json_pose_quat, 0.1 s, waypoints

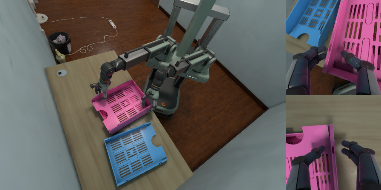R 630 -511 99, 22 -21 -95, -67 -74 1, 43, tips 0 -31 145, 12 29 146, -12 29 147. L 617 -182 96, 62 -9 -78, -46 -84 -27, 37, tips 0 28 146, 12 -27 147, -12 -27 146. Camera 1017 -233 894, -52 0 -85, -25 96 15
{"right": {"position": [0.630, -0.511, 0.099], "rotation": [0.060, 0.923, -0.353, 0.142], "gripper": 0.043, "thumb": [0.000, -0.031, 0.145], "index": [0.012, 0.029, 0.146], "middle": [-0.012, 0.029, 0.147]}, "left": {"position": [0.617, -0.182, 0.096], "rotation": [0.051, -0.903, 0.275, -0.327], "gripper": 0.037, "thumb": [0.000, 0.028, 0.146], "index": [0.012, -0.027, 0.147], "middle": [-0.012, -0.027, 0.146]}}

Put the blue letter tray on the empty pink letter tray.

{"right": {"position": [0.631, -0.511, 0.098], "rotation": [0.058, 0.923, -0.350, 0.149], "gripper": 0.044, "index": [0.012, 0.030, 0.146], "middle": [-0.012, 0.030, 0.146]}, "left": {"position": [0.616, -0.182, 0.097], "thumb": [0.000, 0.027, 0.146], "index": [0.012, -0.026, 0.147], "middle": [-0.012, -0.026, 0.146]}}
